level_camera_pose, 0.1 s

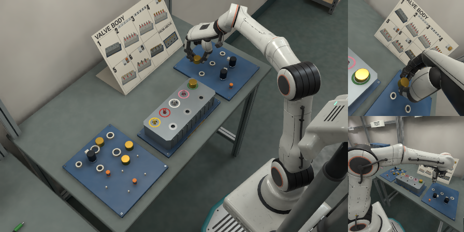R 104 1113 1123, -1 100 0, -88 -1 47, 24, tips 21 42 176, 35 87 178, 9 88 178, -14 60 80, -31 59 72. Base. Camera 1224, 0 81 59, 100 0 0
R526778531499600500412499547024t500500500i500500500m500500500r500500500l500500500 B500500500

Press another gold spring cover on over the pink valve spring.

R521774518499600500415499552009t503530490i496484495m499486494l501500500
